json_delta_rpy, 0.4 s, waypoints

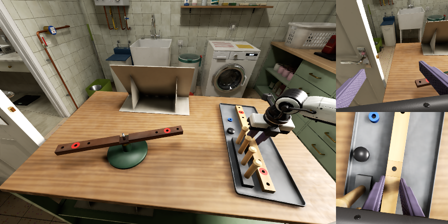R 404 -498 24, 18 -10 -98, -47 -88 0, 33. L 450 397 331, 89 -16 -42, -17 -98 0, 128. Base. Camera 152 -25 502, 74 -23 -63, -30 -95 0

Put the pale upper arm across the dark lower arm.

{"right": {"position": {"x": -0.2, "y": 0.3, "z": 48.4}, "rotation": {"roll": 0.0, "pitch": 0.1, "yaw": 0.2}, "grip": 0.00}, "left": {"position": {"x": 0.0, "y": 0.1, "z": 0.0}, "rotation": {"roll": 0.0, "pitch": -0.1, "yaw": -0.1}}}
